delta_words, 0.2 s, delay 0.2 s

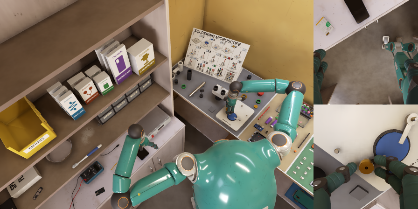R 362 1305 788, -1 100 -1, -1 -1 -100, 28, tips 0 -23 145, 12 22 146, -12 22 147. L -178 1146 451, 0 100 0, 98 0 19, 126, tips 0 75 145, 12 -74 147, -12 -74 147. Base. Camera 1350, -8 84 54, 100 9 0

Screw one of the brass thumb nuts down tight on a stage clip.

R left 2 up 1 near 1 tipaway 1 ccw 54 tipleft 1 open 1t500500500i500500500m500500500 L right 0
